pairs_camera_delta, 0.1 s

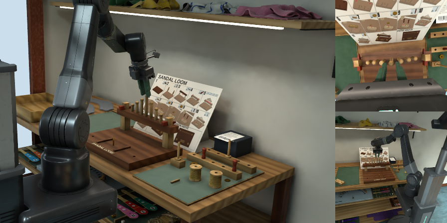R -94 -79 1756, 15 89 42, 68 22 -70, 24. Base. Camera 626, 5 -96 -26

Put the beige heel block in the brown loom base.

position x=-22 y=-24 z=-2 rotation rx=+0.0 ry=-1.9 rz=-0.5 grip=+40
